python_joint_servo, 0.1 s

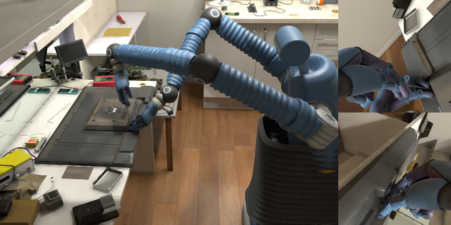R joints 143 13 -132 103 28 -26 35, 879 99 60, 85 -9 -52, 4 99 -10, 2, tips 15 28 144, 17 55 142, 4 35 82, -9 32 71. L joints 140 3 -133 53 122 -116 132, 895 80 173, -19 -6 -98, 24 -97 1, 0, tips 16 -51 142, 22 -36 138, 5 -46 142, -9 -36 58. Torso joints 118. Camera 532 1428 952, 10 -85 -52, -99 -10 -3
right.servo_j([2.502, 0.235, -2.297, 1.800, 0.486, -0.452, 0.620])
right.gripper.move(0.002)
right.move_thumb(0.015, 0.028, 0.144)
right.move_index(0.017, 0.055, 0.142)
right.move_middle(0.004, 0.035, 0.082)
right.move_ring(-0.009, 0.032, 0.071)
left.servo_j([2.445, 0.046, -2.322, 0.933, 2.131, -2.016, 2.297])
left.gripper.move(0.000)
left.move_thumb(0.016, -0.051, 0.142)
left.move_index(0.022, -0.036, 0.138)
left.move_middle(0.005, -0.046, 0.142)
left.move_ring(-0.009, -0.036, 0.058)
torso.move(0.118)

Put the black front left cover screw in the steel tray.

right.servo_j([2.503, 0.234, -2.298, 1.799, 0.487, -0.451, 0.619])
right.move_thumb(0.015, 0.028, 0.143)
left.servo_j([2.457, 0.013, -2.404, 0.895, 2.237, -2.012, 2.347])
left.move_thumb(0.023, -0.073, 0.135)
left.move_index(0.018, -0.027, 0.134)
left.move_middle(0.004, -0.022, 0.127)
